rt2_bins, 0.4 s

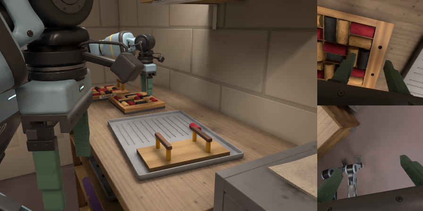R 403 -364 192, 0 0 -100, 0 -100 0, 110. L 482 471 85, 0 0 -100, 41 -91 0, 54. Base. Camera 509 -666 369, 2 95 -30, 100 -3 -2

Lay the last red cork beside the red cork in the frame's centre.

0 128 128 128 128 128 128 0 168 64 129 128 130 122 129 128 128 128
